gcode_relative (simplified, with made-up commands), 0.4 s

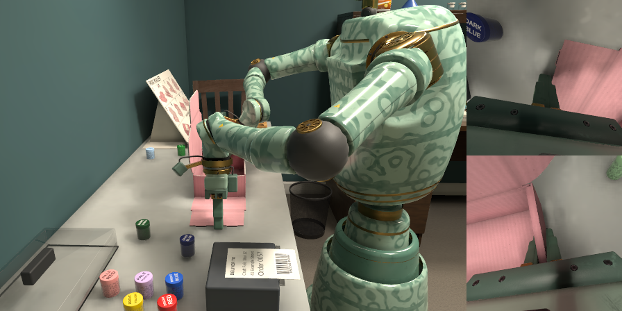R 489 -105 802, 55 1 -84, 2 -100 1, 9. L 466 262 795, -1 18 -98, 2 -98 -18, 0. Base. Camera 396 953 1207, 5 -94 -33, -100 -4 -1

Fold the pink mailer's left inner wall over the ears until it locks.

T1 G91 G1 X0.0 Y0.0 Z0.0 A0.0 B0.0 C0.0 S0.0
T2 G91 G1 X-0.1 Y-8.5 Z3.1 A-8.4 B-0.1 C0.2 S0.0
